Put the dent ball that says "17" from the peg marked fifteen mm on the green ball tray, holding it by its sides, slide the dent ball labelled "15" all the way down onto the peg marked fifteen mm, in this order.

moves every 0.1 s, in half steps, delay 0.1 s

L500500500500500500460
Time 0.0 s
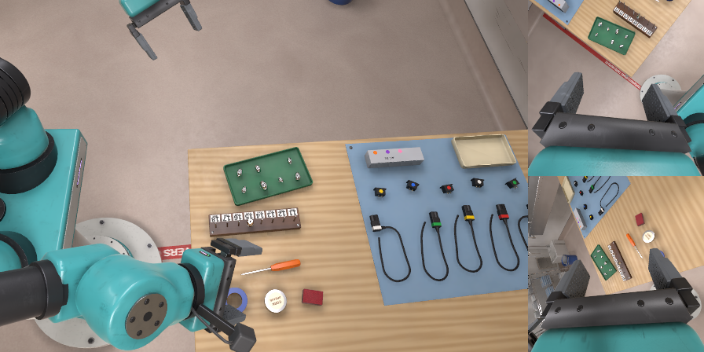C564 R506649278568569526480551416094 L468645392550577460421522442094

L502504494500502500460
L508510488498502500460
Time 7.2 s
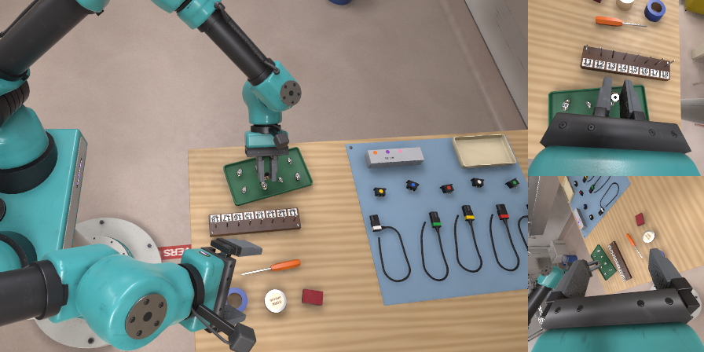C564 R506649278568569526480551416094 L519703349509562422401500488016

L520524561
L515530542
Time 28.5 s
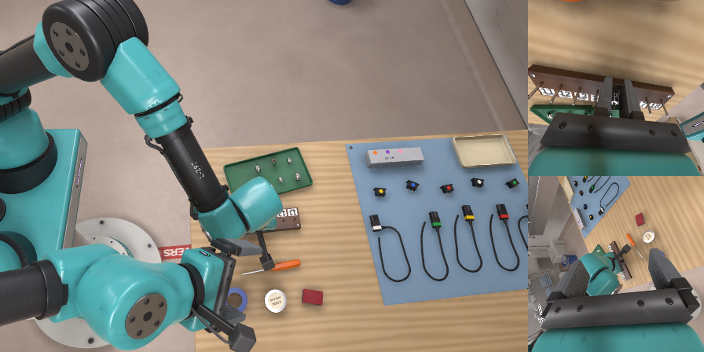C564 R506649278568569526480551416094 L510718322499600507401500487018

hold
hold
L500494500
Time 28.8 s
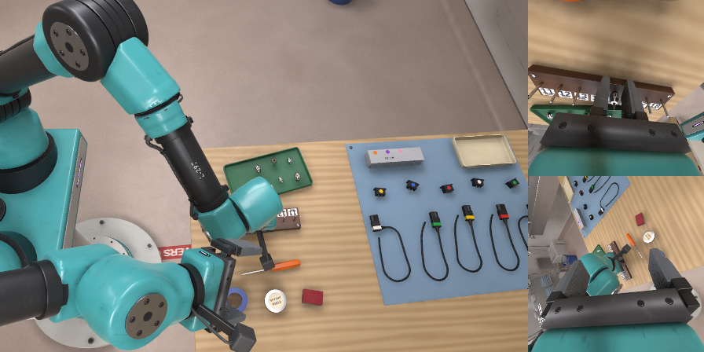C564 R506649278568569526480551416094 L510718322499600507401500487022

L500486500
L500472500
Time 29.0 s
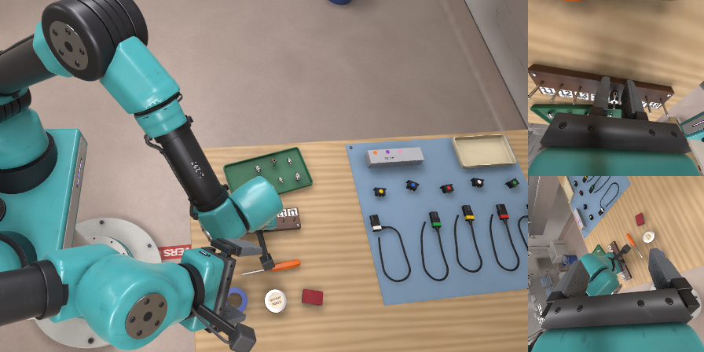C564 R506649278568569526480551416094 L510717322499600507401500487022

L500462500
L500450502496500500500
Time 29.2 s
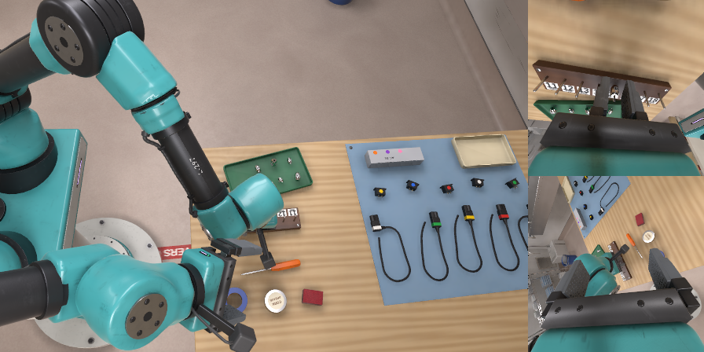C564 R506649278568569526480551416094 L510714322499600507401500487022

L500442504492500500500
L500436508484500500500
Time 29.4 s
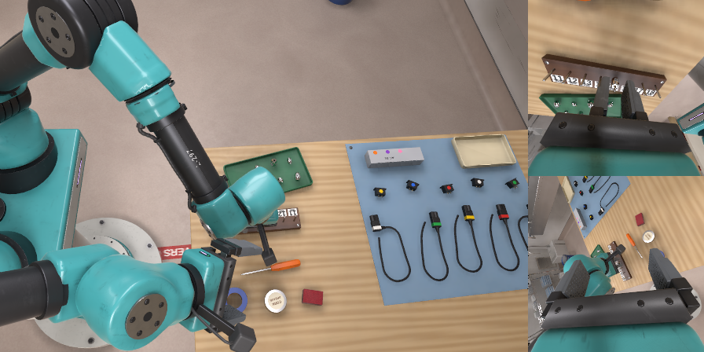C564 R506649278568569526480551416094 L510708322500600505401500487022

L500434510476500497500
L500440512474500497500
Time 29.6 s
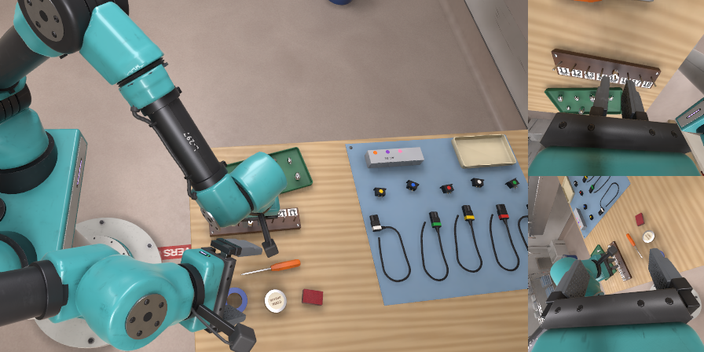C564 R506649278568569526480551416094 L510699323501600495401500487022

L498446512474500497500
L498462508480500497500
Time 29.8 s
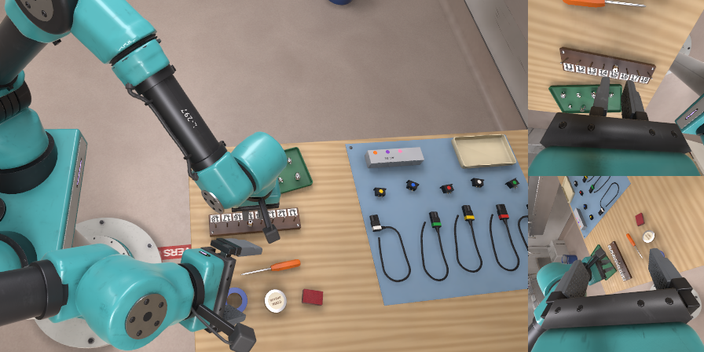C564 R506649278568569526480551416094 L510694324502599488401500487022

L498476506488500500500
L500490502494500500500
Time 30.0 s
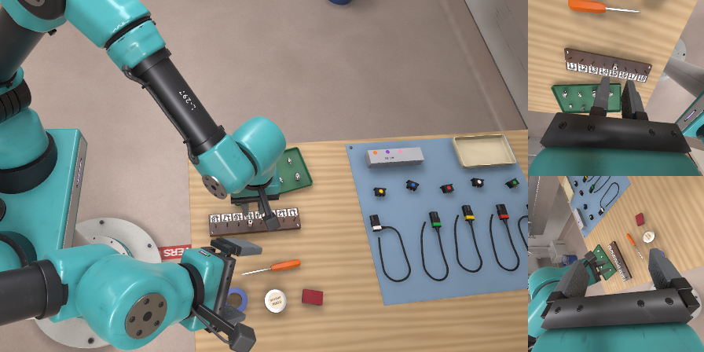C564 R506649278568569526480551416094 L509691325503598481401500487022

L502496502
hold
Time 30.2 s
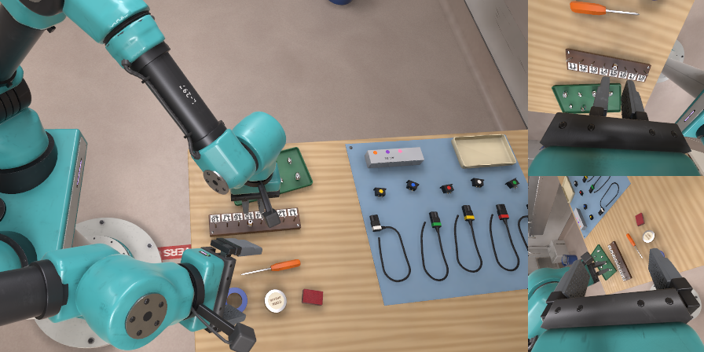C564 R506649278568569526480551416094 L510690325503598479401500487022

hold
hold
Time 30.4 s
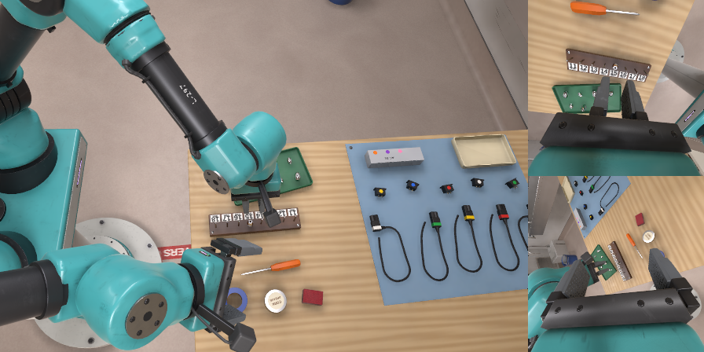C564 R506649278568569526480551416094 L510690325503598479401500487022

hold
hold
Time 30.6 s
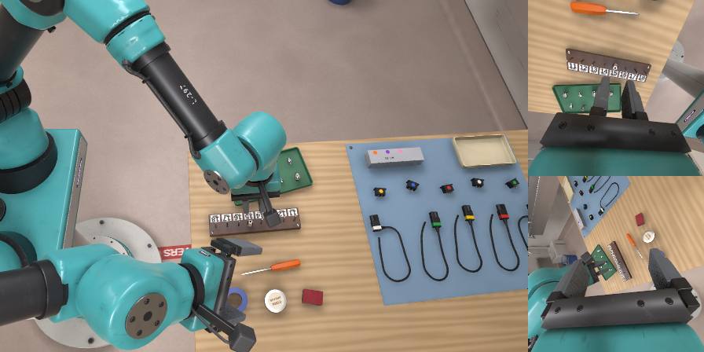C564 R506649278568569526480551416094 L510690325503598479401500487022

hold
hold
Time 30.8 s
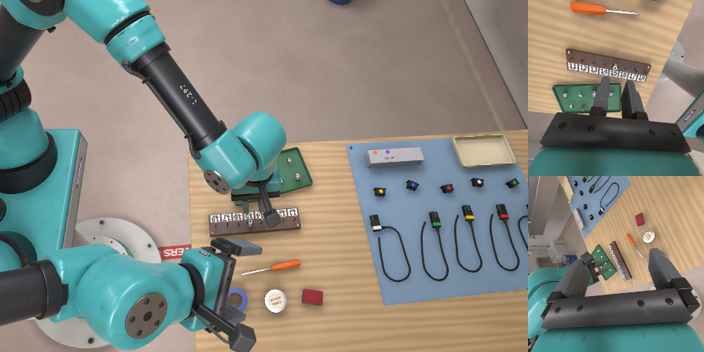C564 R506649278568569526480551416094 L510690325503598479401500487022

hold
hold
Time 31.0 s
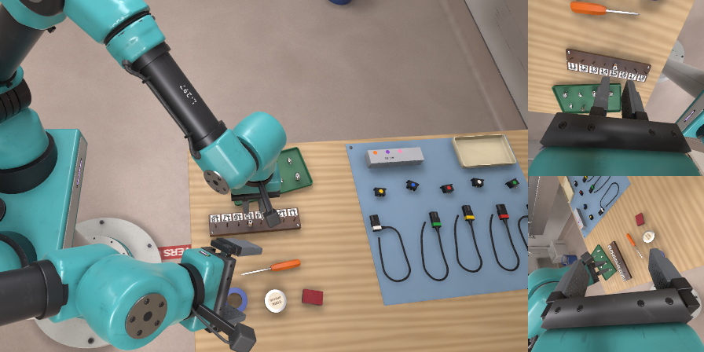C564 R506649278568569526480551416094 L510690325503598479401500487022

done
